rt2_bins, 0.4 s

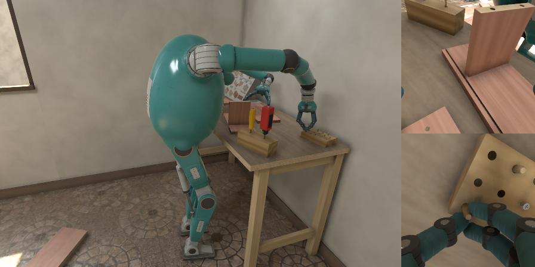R 589 -97 822, 9 -10 -99, 76 -64 13, 0, tips 0 -8 145, 12 8 147, -12 2 144. L 418 186 890, -58 -70 -42, -79 61 7, 126, tips 0 75 145, 12 -74 146, -12 -74 147. Base. Camera -177 -1192 1325, 16 90 -41, 98 -17 1

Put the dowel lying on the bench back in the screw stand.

0 128 128 124 128 128 128 255 128 128 128 128 128 128 128 128 128 128 128 128 128 128 128 0 128 128 128 128 128 128 128 128 128 128 128 128
